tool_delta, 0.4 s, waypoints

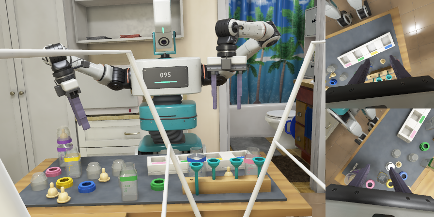R -295 239 1062, 23 96 12, 44 1 -90, 68. L 211 192 1033, -2 100 -6, 97 1 -23, 68. Base. Camera 1285, -1 18 98, 100 5 0

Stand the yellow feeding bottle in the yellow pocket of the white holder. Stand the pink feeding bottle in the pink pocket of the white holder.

R435524522487509540500 L415575584501493516500
